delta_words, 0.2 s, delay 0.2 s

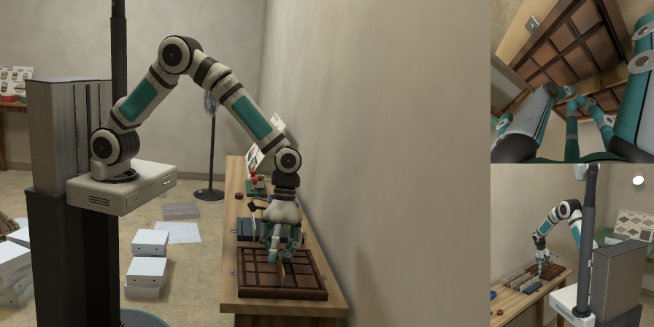R 126 499 902, -2 96 -27, 100 3 3, 6, tips 0 -9 145, 112 -36 129, 8 9 145, -8 9 145, -112 -36 129. Base. Camera 551, 2 27 96, 100 -7 0

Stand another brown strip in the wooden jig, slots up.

R right 0 open 6t500495501i500500500m500502501r499503501l500500500
